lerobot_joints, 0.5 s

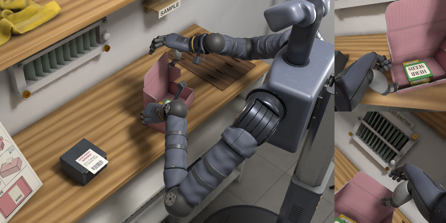R joints 47 23 -52 129 2 -92 52, 529 -42 1111, 50 8 -87, 85 13 50, 66, tips 15 6 125, 21 88 126, 4 86 125, -13 87 122, -28 97 106. L joints 24 38 -45 127 21 -74 78, 462 75 940, 4 -47 -88, -99 -14 3, 47, tips 15 -16 124, 21 -78 125, 4 -78 125, -13 -78 122, -27 -80 109. Torso joints 757. Base. Camera -165 1223 2268, 33 -63 -70, -87 -50 5
{"right_j1.pos": 46.7, "right_j2.pos": 23.1, "right_j3.pos": -52.1, "right_j4.pos": 129.4, "right_j5.pos": 2.0, "right_j6.pos": -92.4, "right_j7.pos": 52.1, "right_grip.pos": 68, "right_thumb_x.pos": 15.0, "right_thumb_y.pos": 6.4, "right_thumb_z.pos": 124.6, "right_index_x.pos": 20.7, "right_index_y.pos": 87.7, "right_index_z.pos": 125.8, "right_middle_x.pos": 4.0, "right_middle_y.pos": 86.2, "right_middle_z.pos": 125.4, "right_ring_x.pos": -12.7, "right_ring_y.pos": 86.6, "right_ring_z.pos": 121.6, "right_little_x.pos": -28.1, "right_little_y.pos": 97.3, "right_little_z.pos": 106.0, "left_j1.pos": 23.5, "left_j2.pos": 37.7, "left_j3.pos": -45.5, "left_j4.pos": 127.1, "left_j5.pos": 21.0, "left_j6.pos": -73.8, "left_j7.pos": 77.9, "left_grip.pos": 49, "left_thumb_x.pos": 15.3, "left_thumb_y.pos": -15.7, "left_thumb_z.pos": 124.1, "left_index_x.pos": 21.2, "left_index_y.pos": -77.7, "left_index_z.pos": 125.3, "left_middle_x.pos": 4.0, "left_middle_y.pos": -77.6, "left_middle_z.pos": 125.3, "left_ring_x.pos": -12.5, "left_ring_y.pos": -78.2, "left_ring_z.pos": 121.7, "left_little_x.pos": -27.3, "left_little_y.pos": -80.1, "left_little_z.pos": 109.0, "t1.pos": 756.9, "forward.pos": 0.0, "left.pos": 0.0, "turn_left.pos": 0.0}

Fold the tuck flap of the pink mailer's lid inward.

{"right_j1.pos": 45.0, "right_j2.pos": 23.9, "right_j3.pos": -52.7, "right_j4.pos": 128.8, "right_j5.pos": 0.9, "right_j6.pos": -90.2, "right_j7.pos": 52.6, "right_grip.pos": 29, "right_thumb_x.pos": 14.9, "right_thumb_y.pos": 25.7, "right_thumb_z.pos": 124.6, "right_index_x.pos": 20.6, "right_index_y.pos": 69.5, "right_index_z.pos": 125.7, "right_middle_x.pos": 4.0, "right_middle_y.pos": 67.4, "right_middle_z.pos": 125.4, "right_ring_x.pos": -12.7, "right_ring_y.pos": 67.8, "right_ring_z.pos": 121.7, "right_little_x.pos": -27.3, "right_little_y.pos": 76.2, "right_little_z.pos": 109.4, "left_j1.pos": 22.2, "left_j2.pos": 37.4, "left_j3.pos": -46.1, "left_j4.pos": 125.0, "left_j5.pos": 19.6, "left_j6.pos": -71.5, "left_j7.pos": 77.5, "left_grip.pos": 48, "left_thumb_x.pos": 13.6, "left_thumb_y.pos": -16.9, "left_thumb_z.pos": 124.7, "left_index_x.pos": 21.0, "left_index_y.pos": -78.0, "left_index_z.pos": 125.3, "left_middle_x.pos": 3.9, "left_middle_y.pos": -77.0, "left_middle_z.pos": 125.4, "left_ring_x.pos": -12.6, "left_ring_y.pos": -78.1, "left_ring_z.pos": 121.7, "left_little_x.pos": -27.3, "left_little_y.pos": -80.0, "left_little_z.pos": 109.0, "t1.pos": 756.2, "forward.pos": 0.1, "left.pos": 0.0, "turn_left.pos": 0.0}
